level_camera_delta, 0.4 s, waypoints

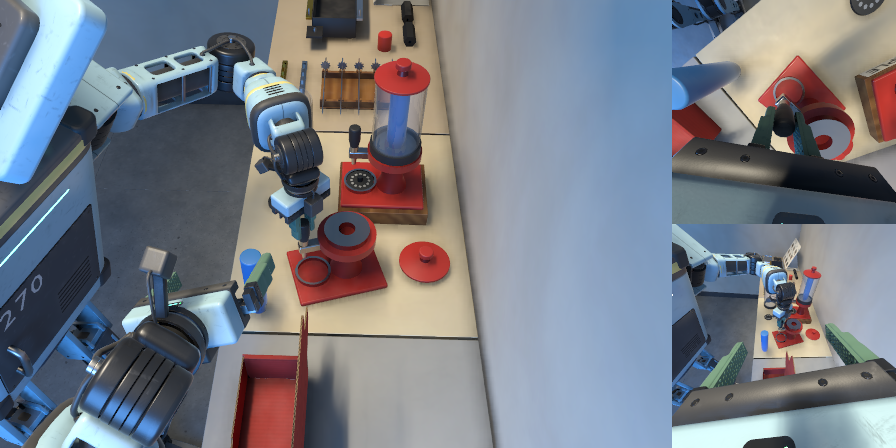R -132 575 420, 16 42 89, 95 -33 -1, 110. L -61 940 803, 0 100 0, 71 0 71, 26. Base. Camera 1106, 0 76 66, 100 -1 0

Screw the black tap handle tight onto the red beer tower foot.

R500500500 L500501500500499500512
